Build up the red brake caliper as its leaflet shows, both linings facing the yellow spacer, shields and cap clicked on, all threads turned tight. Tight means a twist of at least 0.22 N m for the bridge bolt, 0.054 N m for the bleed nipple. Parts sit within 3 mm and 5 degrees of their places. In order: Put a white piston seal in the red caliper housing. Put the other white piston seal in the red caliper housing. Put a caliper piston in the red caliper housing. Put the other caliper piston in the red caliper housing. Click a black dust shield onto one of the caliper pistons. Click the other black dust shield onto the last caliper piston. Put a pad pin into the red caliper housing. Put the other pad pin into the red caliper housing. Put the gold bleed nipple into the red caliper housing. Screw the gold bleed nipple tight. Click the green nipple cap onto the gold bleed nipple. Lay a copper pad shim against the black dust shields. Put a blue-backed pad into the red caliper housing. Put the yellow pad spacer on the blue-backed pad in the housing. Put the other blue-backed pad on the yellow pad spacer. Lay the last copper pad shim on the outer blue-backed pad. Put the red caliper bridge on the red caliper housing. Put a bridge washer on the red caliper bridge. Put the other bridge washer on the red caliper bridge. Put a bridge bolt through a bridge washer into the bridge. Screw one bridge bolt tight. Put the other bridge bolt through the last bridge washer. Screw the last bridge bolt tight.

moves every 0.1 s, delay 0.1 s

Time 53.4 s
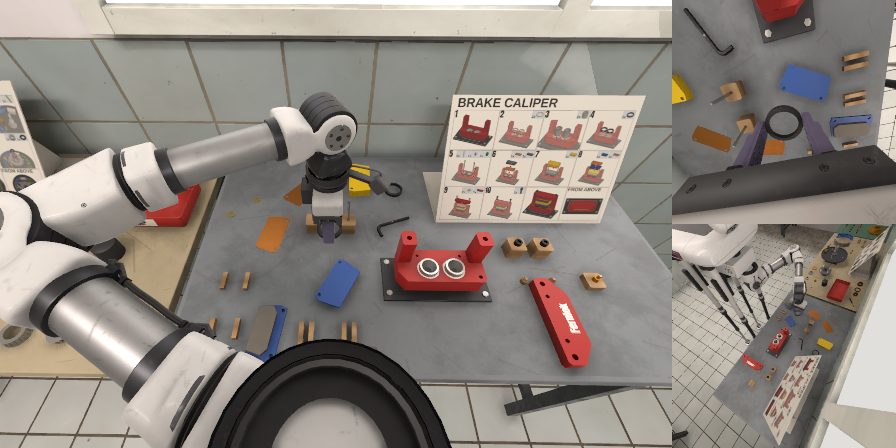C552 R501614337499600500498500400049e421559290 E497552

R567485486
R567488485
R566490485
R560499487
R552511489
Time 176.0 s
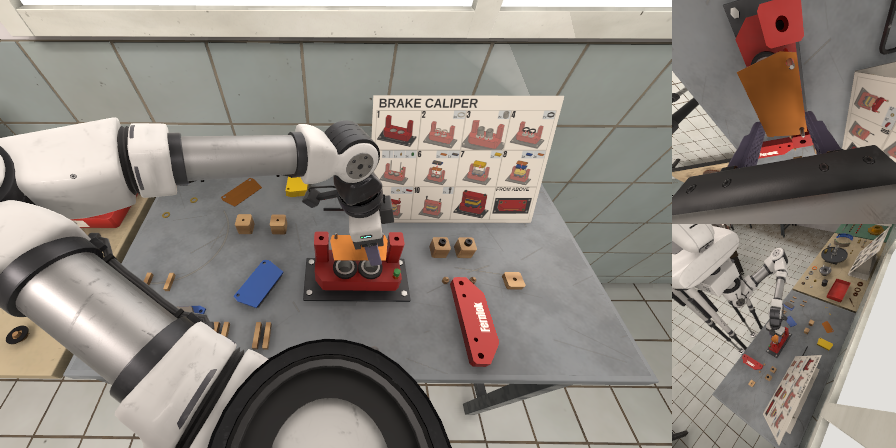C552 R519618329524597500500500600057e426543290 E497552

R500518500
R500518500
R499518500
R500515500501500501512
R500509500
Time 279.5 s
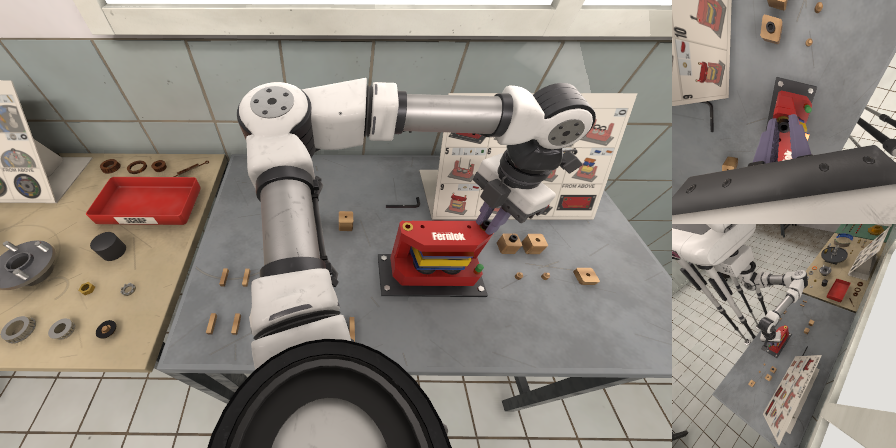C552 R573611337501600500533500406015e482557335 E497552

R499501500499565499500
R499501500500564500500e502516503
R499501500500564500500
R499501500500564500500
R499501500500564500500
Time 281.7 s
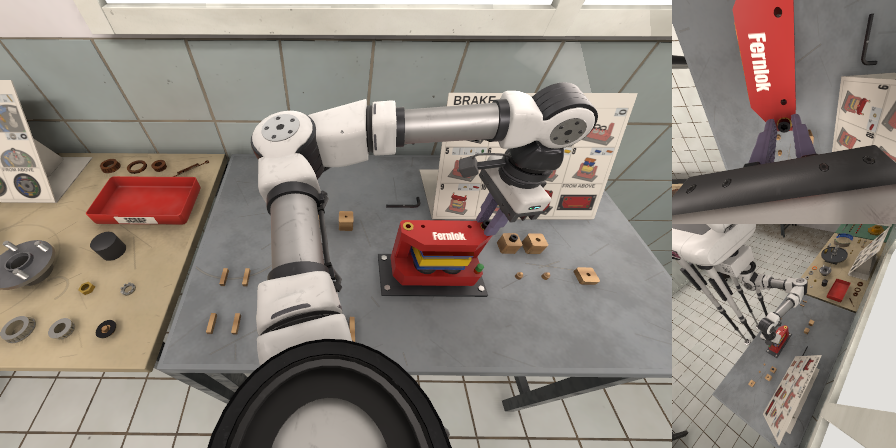C552 R572611337499600500484500599025e484567337 E497552

R499500500500498500500
R499500500500480500500
R500500500500457500500
R500500500500441500500
R500500500500437500500
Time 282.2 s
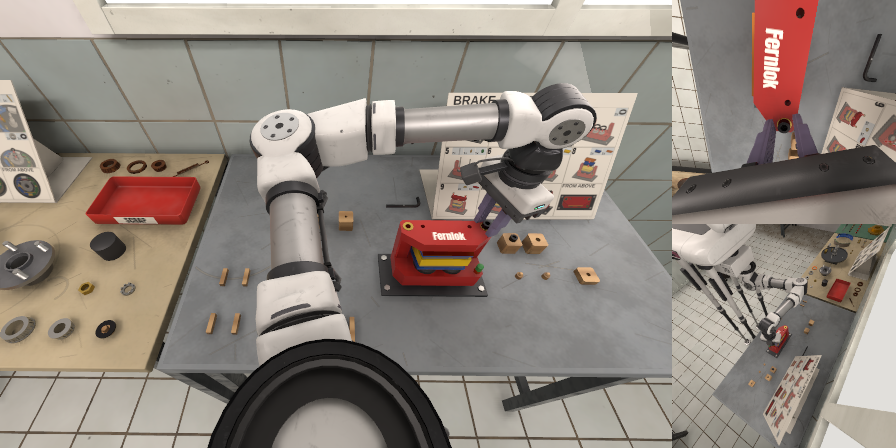C552 R572611337499600499457500590025e484566337 E497552

R500499500500437501500
R500500500499437501500
R501500500500437500500
R500500500500437500500
R500500500500437500500
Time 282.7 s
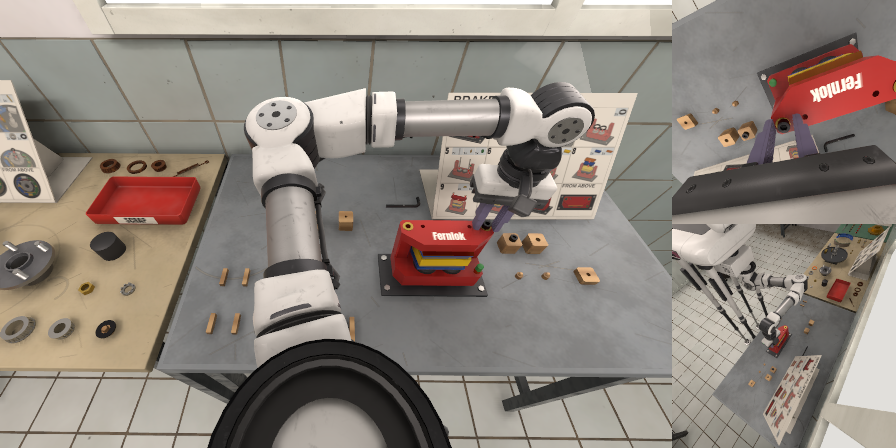C552 R572611337500600498400500502025e483561336 E497552

R500500500500437500500e497491498
R500500500500437500500
R500500500500437501500
R500500500500436501500
R500500500500436500500
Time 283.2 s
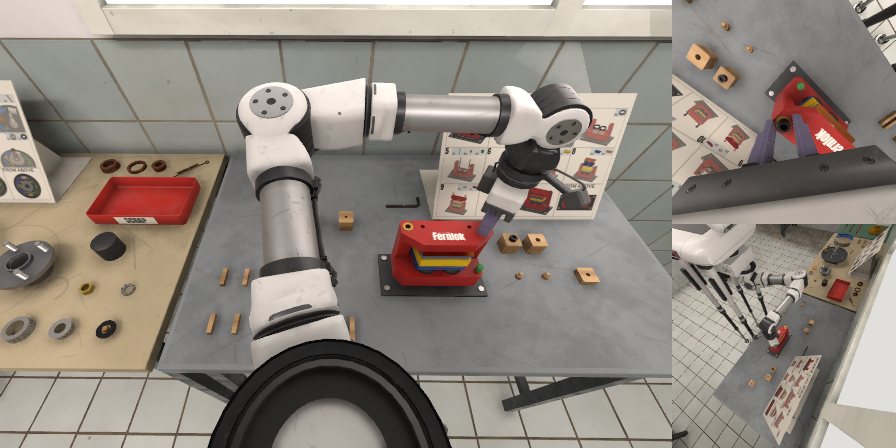C552 R572612336501600499443500418025e482555335 E497552

R500499500500437500500
R500499501500437500500
R500500500500437500500
R500500500500437500500
R500500500500437501500e501496499
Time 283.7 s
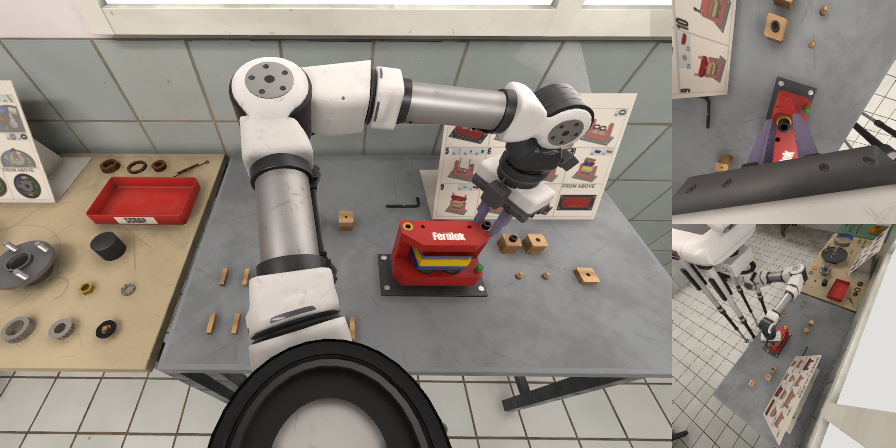C552 R572612337501600500558499419025e482547332 E497552

R500500500500437501500e501502501
R500501500500437501500e501502501
R500500500500437500500e501502501
R500499500500437500500
R500500500500438500475e501502501
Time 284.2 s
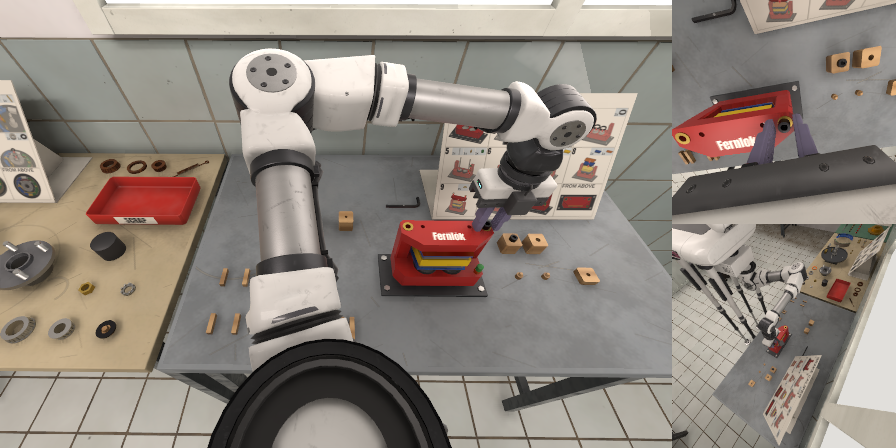C552 R572612336500600500600500505025e483546332 E497552

R500500500500456501500e501509503
hold
R500500501500496500500
R499501501500501500500
R499501501500520500500
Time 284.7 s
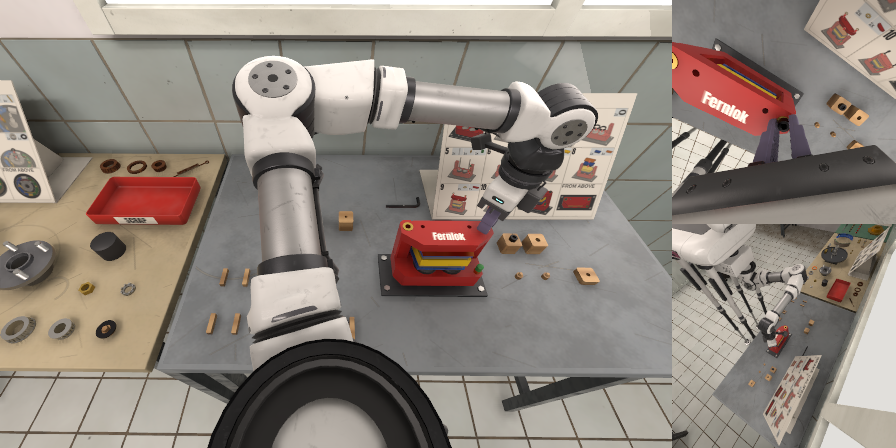C552 R572611336499600500572501570015e483548333 E497552

R499501501500544500500
R500501500500559500500
R500501500500563499500
R500501500500563499500
R500501501500563499500
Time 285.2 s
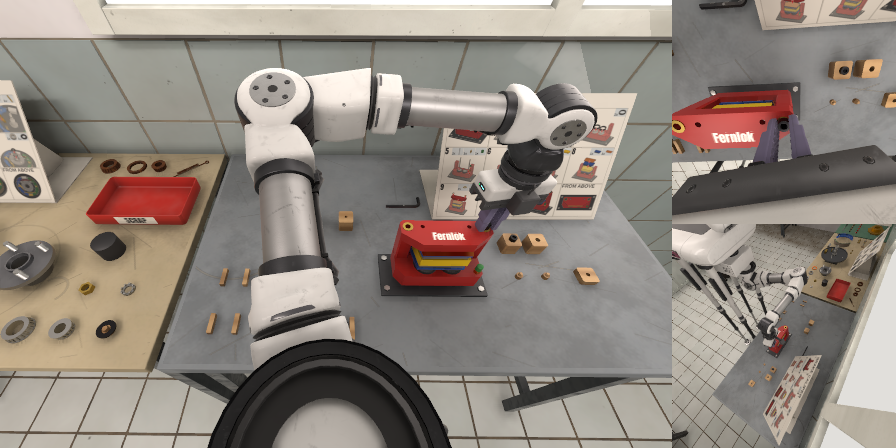C552 R572611336500600500600500506015e483552334 E497552

R500501500500564499500
R500501500500564499500e499517503
R500501500500563499500
R500501500500563499500
R500501500499563499500
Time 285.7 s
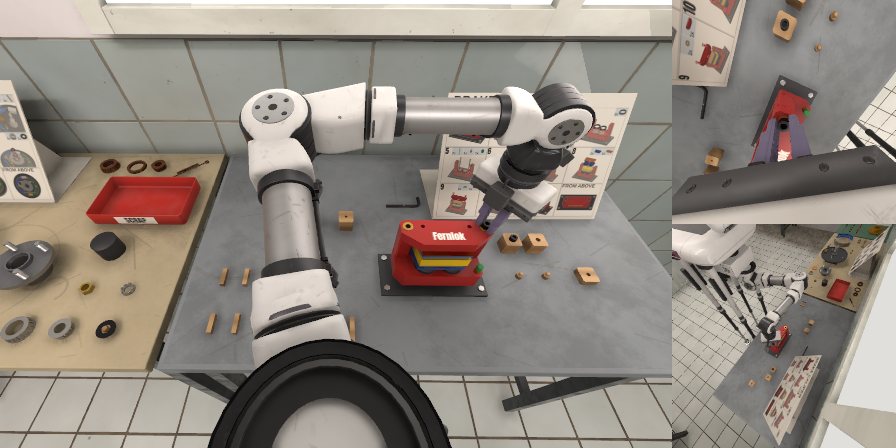C552 R572611337500600500559500420015e482559335 E497552

R500501500499563499500
R500501500499563499500
R500501500500563499500
R500501500500563499500
R500501499500563500500e503513502
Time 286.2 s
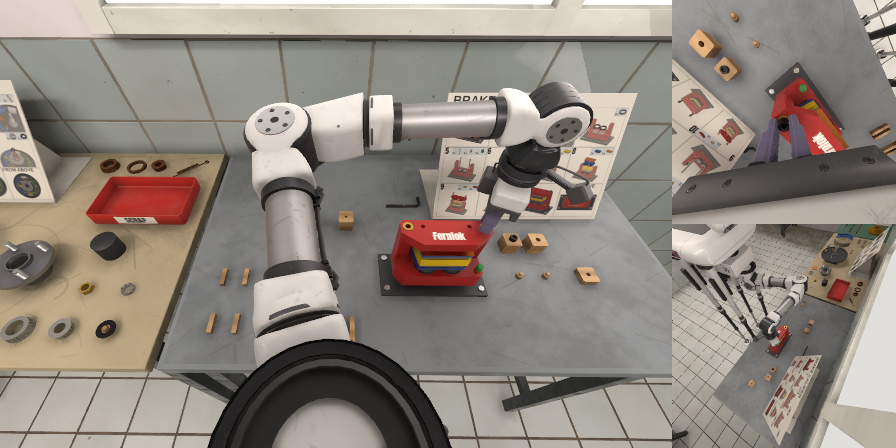C552 R572611337501600499455499411015e483564336 E497552

R500501499500563500500
R500501499499563500500e503504501
R500501499499563500500e499491499
R500501499499562500500
R500501499500544500500
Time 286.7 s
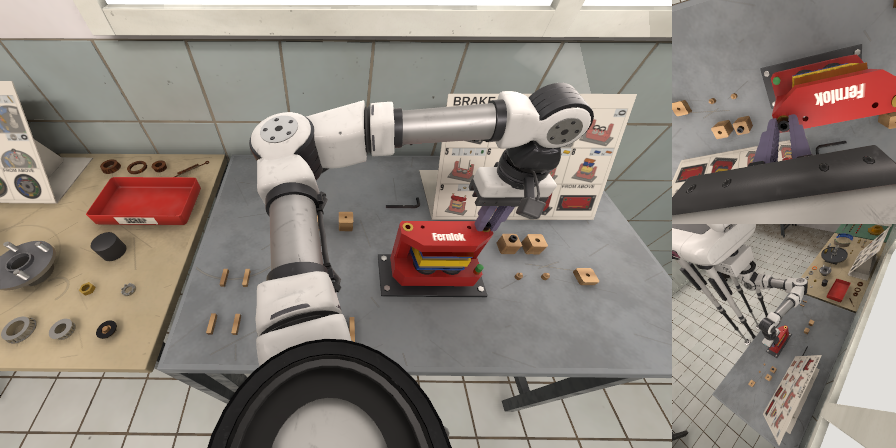C552 R572611337500600499401500511015e484566337 E497552

R500501499500520500500
hold
hold
R500501499499506500500
R500501499499513500500
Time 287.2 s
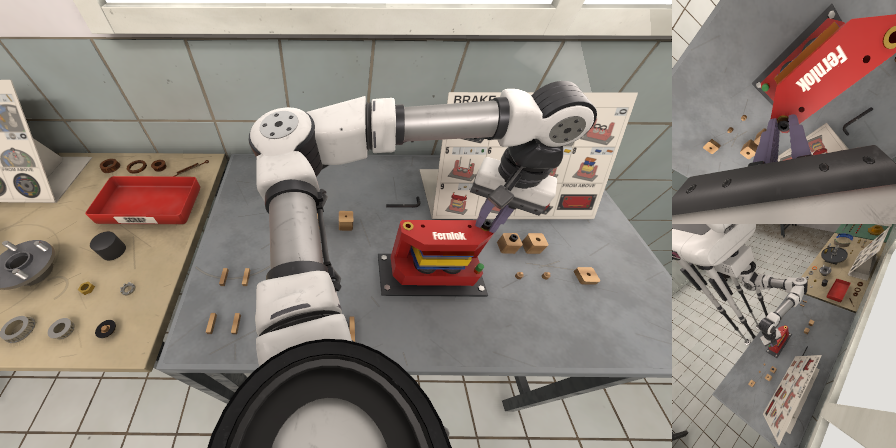C552 R572611337499600499412500548015e484566337 E497552

R500501499500517500500
R500501499500517500500
R500501499500517500500
R500501500499517500500
R500501500499518500500
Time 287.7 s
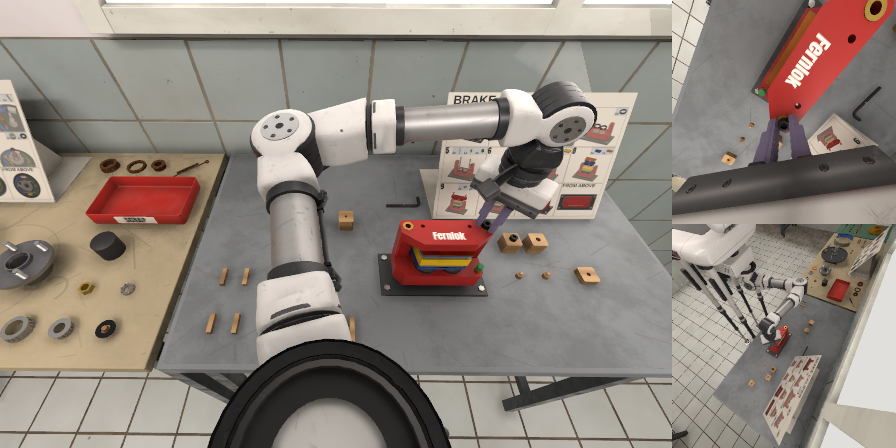C552 R572611337499600499428500569015e484566337 E497552

R500501500500518500500
R500501500500517500500
R500501500500516500500
R500501500500513500500
R500501500500509500500
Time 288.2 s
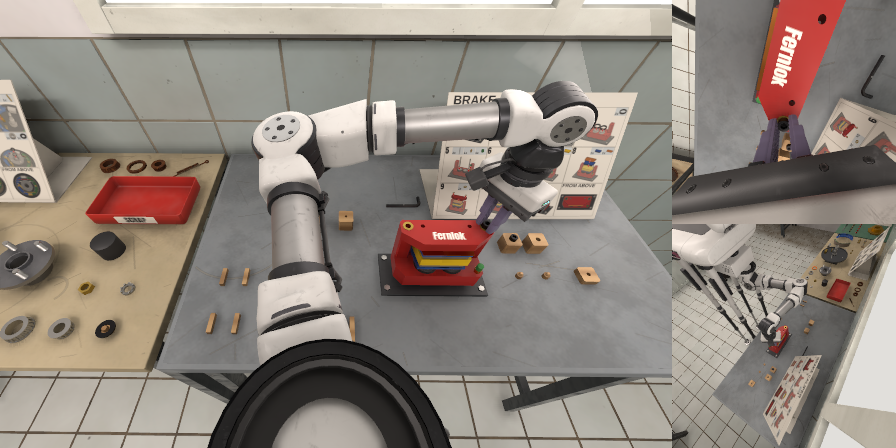C552 R572611337499600499452500588015e484567337 E497552

R500501500500506500500
R500501500500505500500
R500500500500499500500
hold
hold
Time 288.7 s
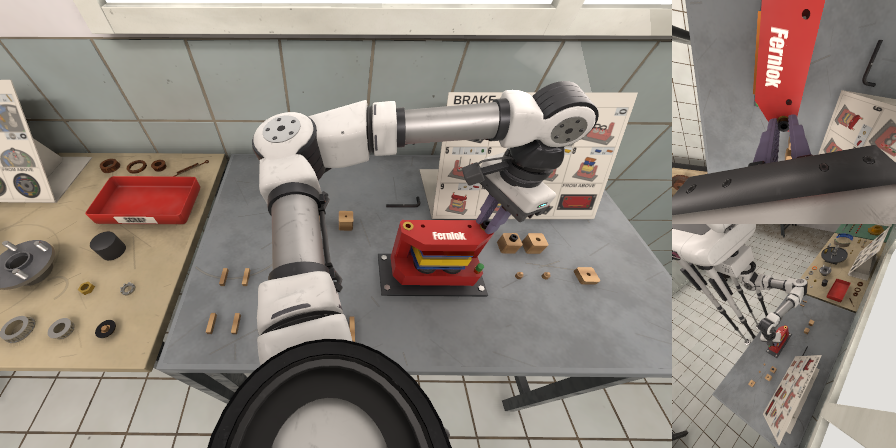C552 R572611337499600499461500592015e485567337 E497552

hold
hold
R500500500500511500500
R500500499500523500500
R500500499499528499500
R500501499499525499513
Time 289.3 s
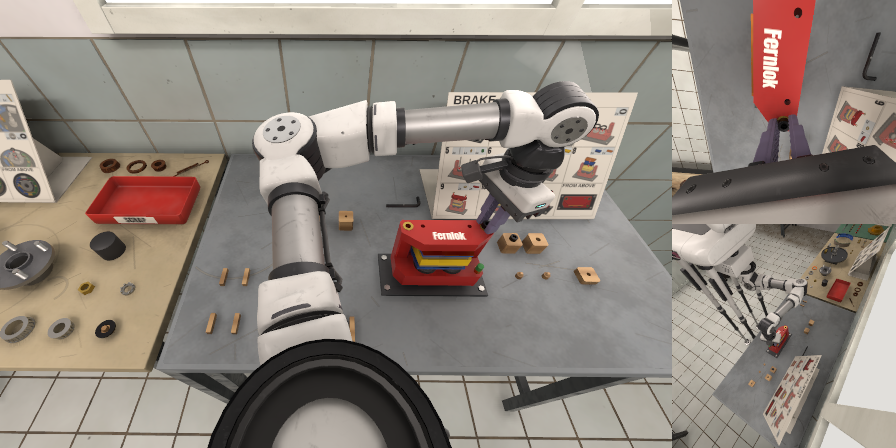C552 R572611337498600500473500596015e485568337 E497552

R500501499500516500500
hold
R500500500
R499498500
R499491500
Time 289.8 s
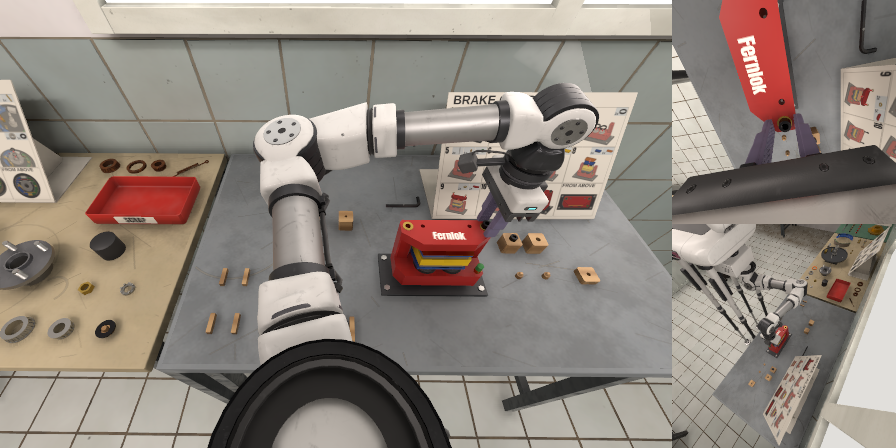C552 R572611336498600500497500600028e485569337 E497552

R501486501500498500504
R506486503500491500500
R512492505500481500500
R517498507500467500500
R519501508500457500500
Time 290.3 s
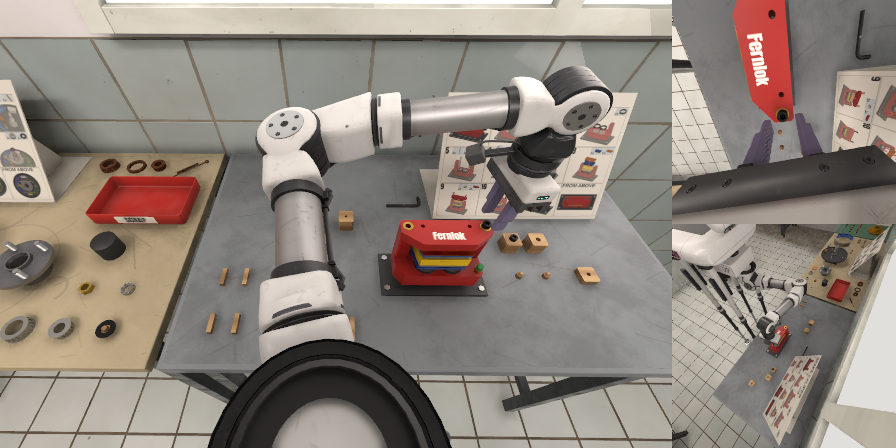C552 R574606337499600499484500599032e487565337 E497552

R518503508501451500500
R518503507501450500500
R517504507501449500500
R515503507501449500500
R515503506501450500500
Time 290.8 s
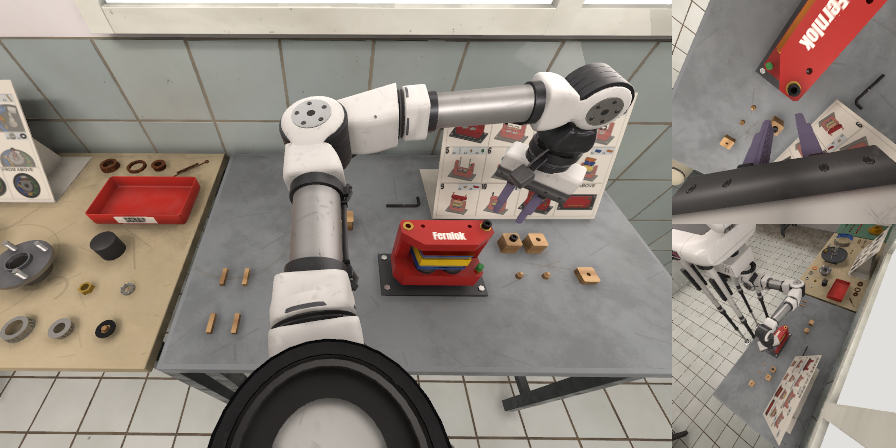C552 R584607341499600499416499555032e495562337 E497552

R514504506500450500500e514498500
R515504506500450500500e514500500
R514505507501449500500
R514505506501449500500
R514506506501450500500
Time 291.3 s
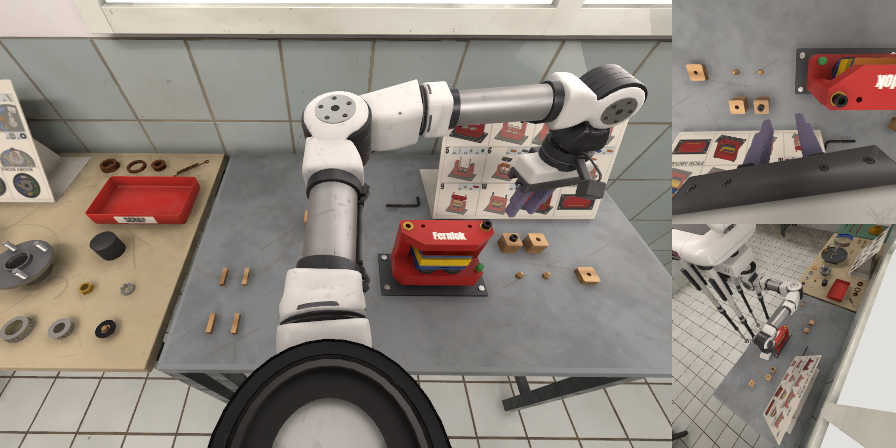C552 R591609344499600499405499470032e503560337 E497552

R514508505500451500500
R514509506501453499500
R513511506501454499500
R513514506501457500500
R513523505500463500500
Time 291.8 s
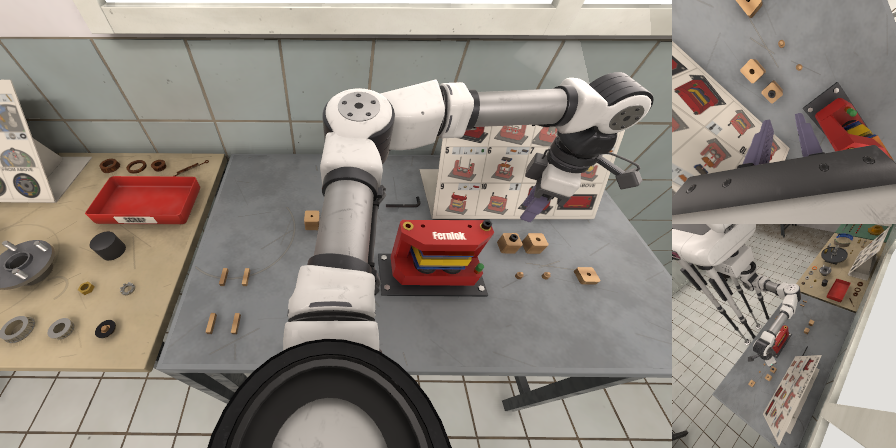C552 R598613347500600500460500408032e509559337 E497552

R514531506500470500500
R510537504500482500500
R506535502
R502523500
R500509501
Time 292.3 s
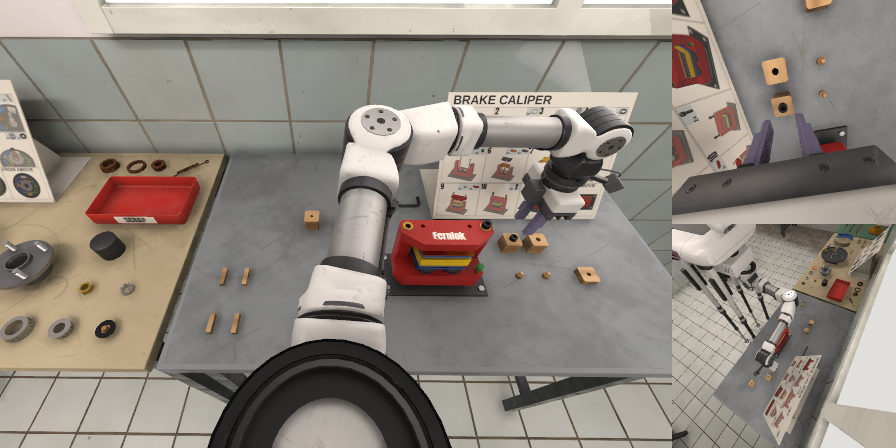C552 R604628349499600499503499400032e515565337 E497552

hold
hold
hold
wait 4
R500502499500484500500
R500504500500467500500
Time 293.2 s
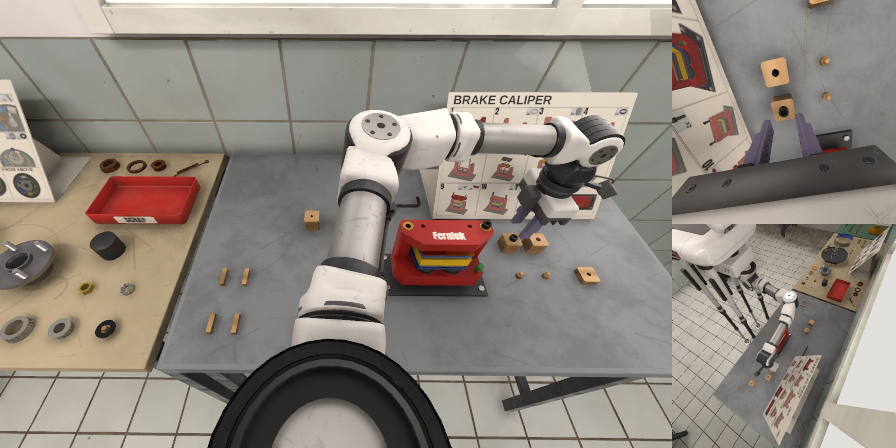C552 R604631350499600500502500400032e515567337 E497552

R501505500500458500500
R501504500500456500500
R501504500501455500500
R500504500501456500500
R500508500500463500500e499504500
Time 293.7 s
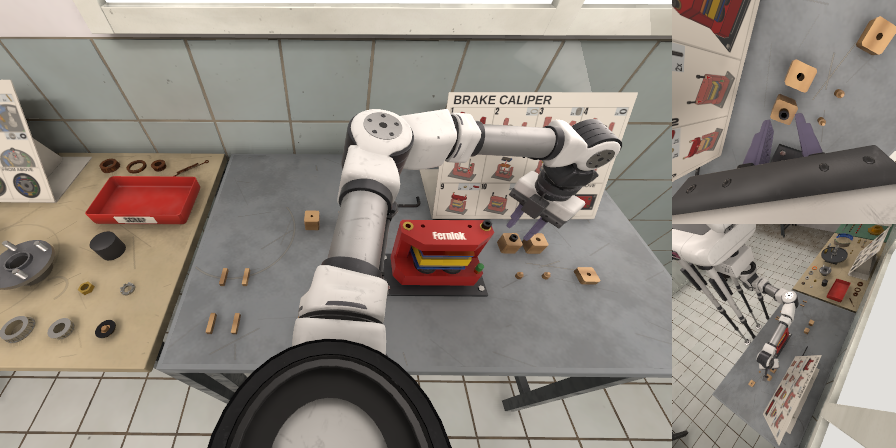C552 R604633350500600500565500424032e515566337 E497552

R500512500500472500500e501509501
R500516500500485500500e501511501
R500516500500495500468e501507500
R500513500
hold
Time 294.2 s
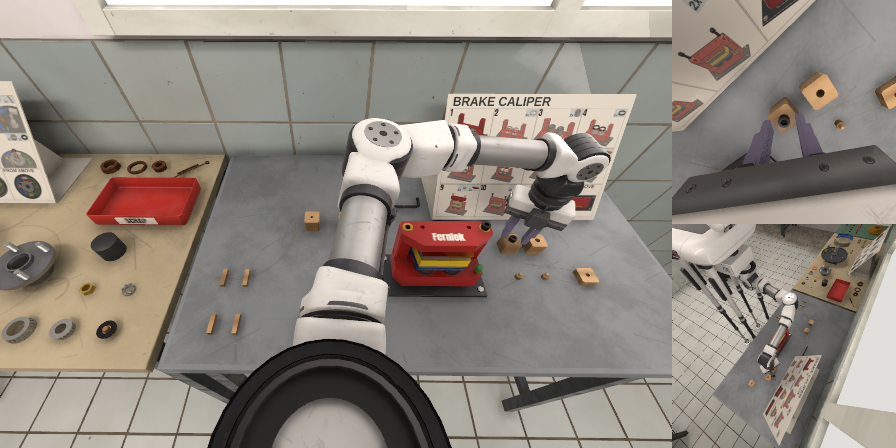C552 R604639350500600500590500456032e516570337 E497552

hold
hold
hold
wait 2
R500492500
R500483500
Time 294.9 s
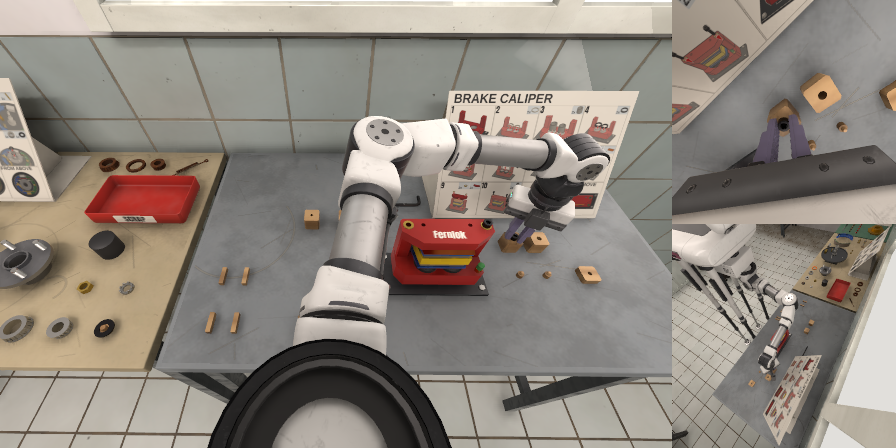C552 R604639350500600500590500456015e516569337 E497552

R500476500
R499475500
R500469500
R499462500500498500500
R493457498500493500500
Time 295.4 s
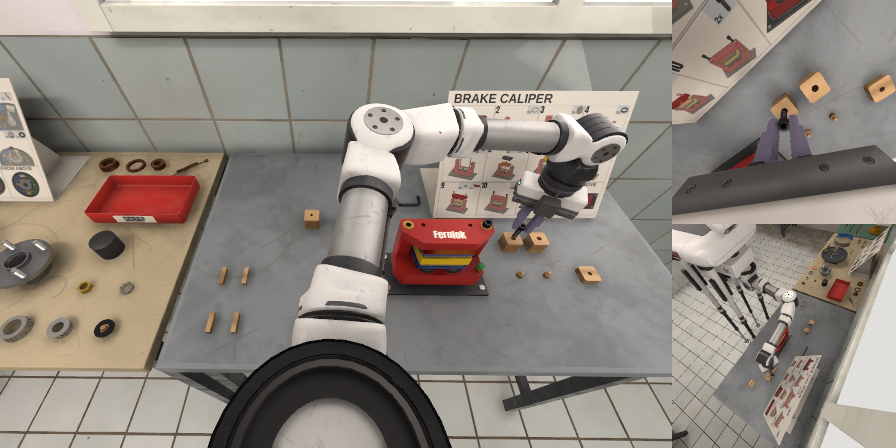C552 R604628350500600500590500456015e515563336 E497552

R483455497500486500500
R468457494500474500500
R455461491500464500500
R447467489499457500500
R444472489499453500500e445475491
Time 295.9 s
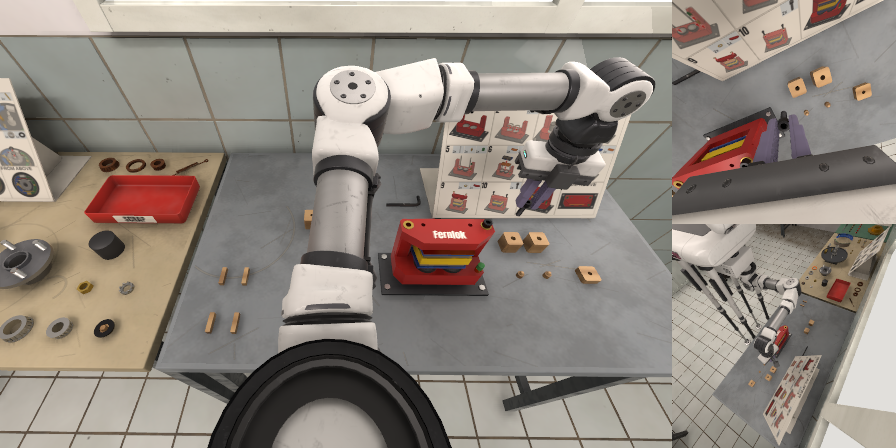C552 R592606347500600501599500488015e503550335 E497552

R443478489499452501500e445483489
R443483488499452501500e445493488
R441490488499452500500e443495483
R438494488499452500500e440491476
R436500487499456500500
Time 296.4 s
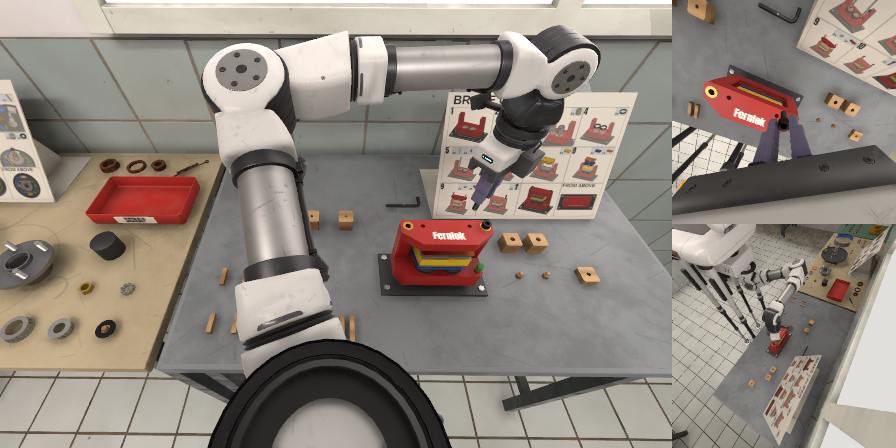C552 R563597341500600501576499565015e474543329 E497552

R438506487499462501500
R450512490499475500500
R465514493499486500500
R482511497
R493505499
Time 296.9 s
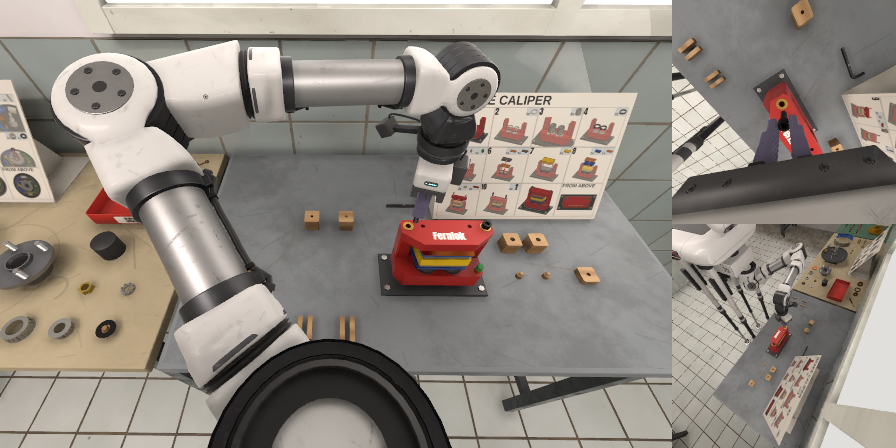C552 R537600336501600500530500595015e449540314 E497552

hold
hold
hold
R501501501
R501503502501501501500
R501505503
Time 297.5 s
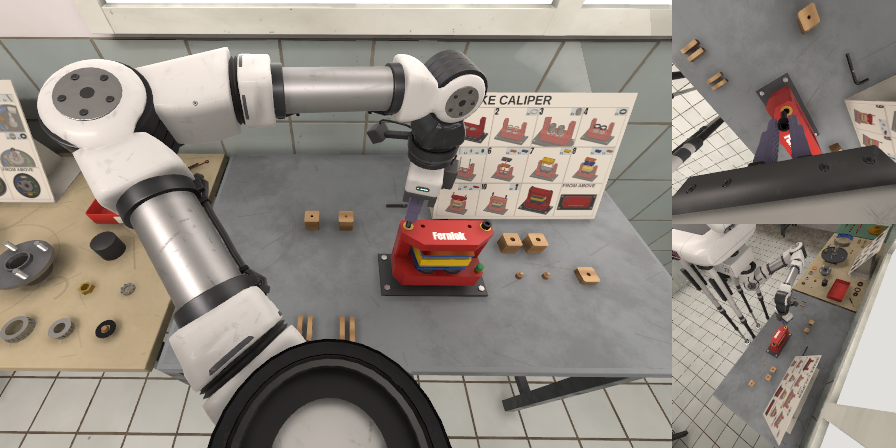C552 R535602336500600500529500596015e448540314 E497552

R501506502
R501505501
R500505500
R500506500
R500506500
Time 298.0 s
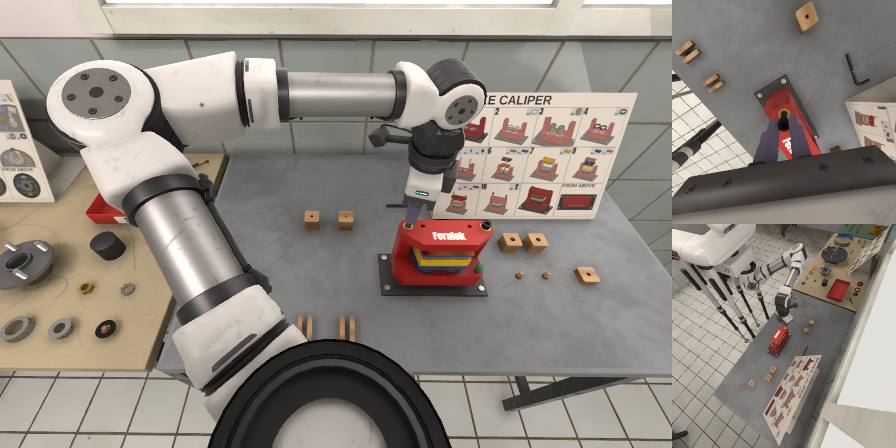C552 R535604337499600501530500595015e448541315 E497552

R500505500
R500505499
R500506499
R500506500
R500506500
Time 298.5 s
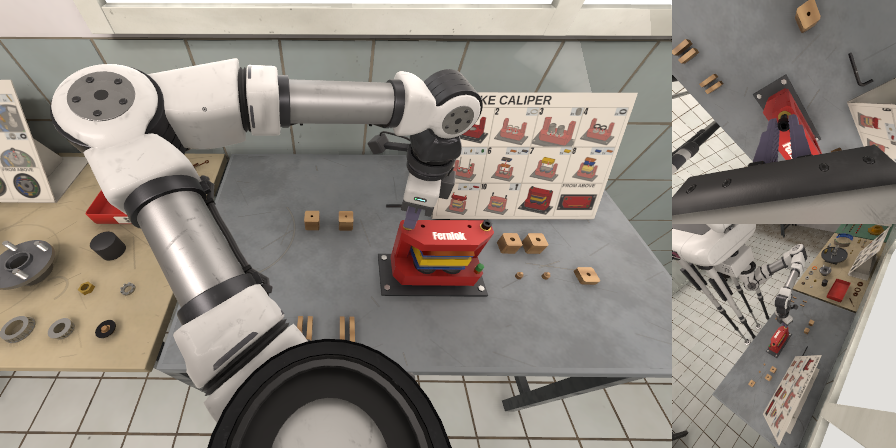C552 R535607336499600501530500595015e448542315 E497552

R500505500
R500505500
R501505500
R500504499
R500500500
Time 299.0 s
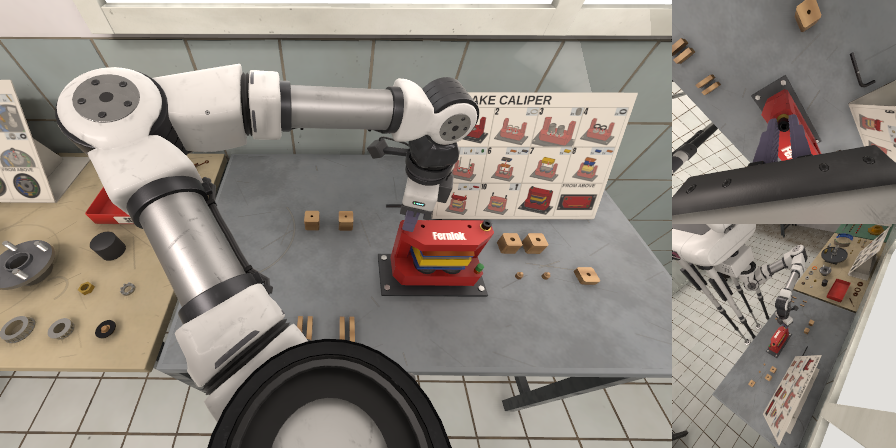C552 R535610337500600501530499595015e448543316 E497552

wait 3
R500500499
hold
hold
R500502499499500500500
R500504498
hold
R500500500
hold
R500500499500500500500
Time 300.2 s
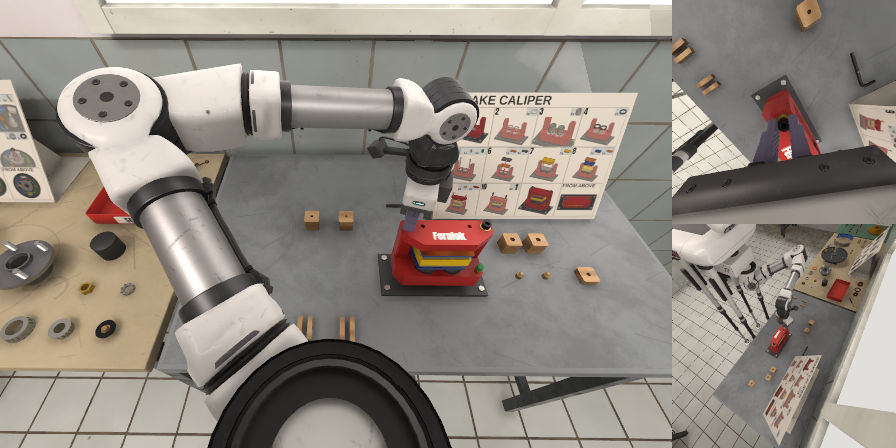C552 R535610337499600500530500595015e448543316 E497552

hold
hold
hold
R500500499499524500500
R500501499499549500500
R500501499500562500500
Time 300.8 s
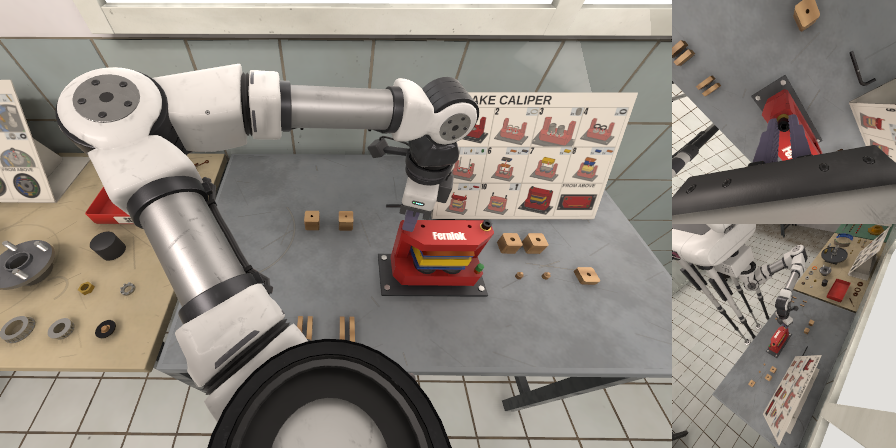C552 R535610337500600501539500592015e448544316 E497552

R500501499500563500500e496523506
R500501498500563500500
R500501498499562500500
R500501498499562500500
R500501498499563499500
